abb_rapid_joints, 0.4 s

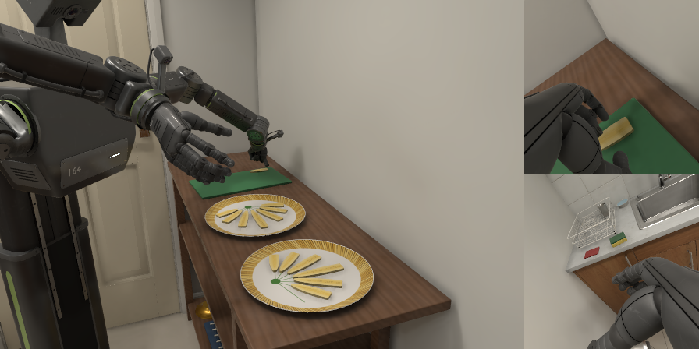R joints 141 40 -128 131 -126 69 10, 532 -126 1206, 73 53 -43, 47 -85 -25, 81, tips 13 -10 103, 18 89 104, 3 90 105, -11 90 102, -24 88 86. L joints 84 106 -122 78 56 -59 130, 167 769 861, 15 13 -98, 67 -74 1, 26, tips 13 -12 90, 13 -66 92, 5 -36 62, -8 -34 56, -17 -32 50. Torso joints 748. Base. Camera 851 -660 1379, -41 85 -33, 90 43 -3
T_ROB_R: MoveAbsJ [141.1,40.4,-127.6,130.5,-125.6,68.8,9.7], vmax, fine, tool0;
T_ROB_R: g_MoveTo 80.6;
T_ROB_R: Set_thumb [12.5,-10.4,103.3];
T_ROB_R: Set_index [17.8,89.0,104.3];
T_ROB_R: Set_middle [3.3,89.6,105.3];
T_ROB_R: Set_ring [-10.6,89.9,102.2];
T_ROB_R: Set_little [-23.6,87.9,85.8];
T_ROB_L: MoveAbsJ [84.0,105.9,-121.7,77.5,55.7,-59.3,129.6], vmax, fine, tool0;
T_ROB_L: g_MoveTo 26.2;
T_ROB_L: Set_thumb [13.3,-12.4,90.4];
T_ROB_L: Set_index [13.1,-66.0,91.8];
T_ROB_L: Set_middle [5.4,-36.5,62.4];
T_ROB_L: Set_ring [-8.1,-33.7,55.7];
T_ROB_L: Set_little [-17.5,-32.4,49.7];
Set_torso [748.3];
Set_base [0.0,0.0,0.0];

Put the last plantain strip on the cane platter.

T_ROB_L: MoveAbsJ [83.4,103.9,-127.4,72.3,58.6,-53.1,130.8], vmax, fine, tool0;
T_ROB_L: g_MoveTo 26.8;
T_ROB_L: Set_index [13.1,-66.1,91.8];
T_ROB_L: Set_middle [5.4,-36.5,62.5];
T_ROB_L: Set_ring [-8.1,-34.1,55.2];
T_ROB_L: Set_little [-17.3,-32.4,49.8];
Set_base [0.0,-0.1,0.0];
